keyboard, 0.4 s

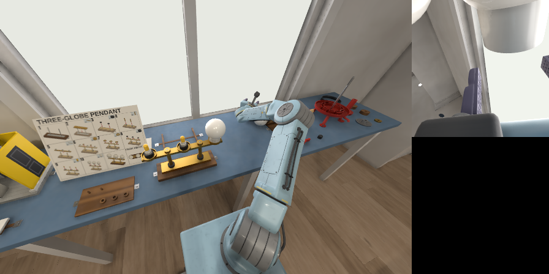R 335 465 819, 62 3 79, -78 9 61, 69. Base. Camera 1477, 0 69 72, 100 0 0

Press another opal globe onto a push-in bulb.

> d5 f5 w10 i1 e1 j1
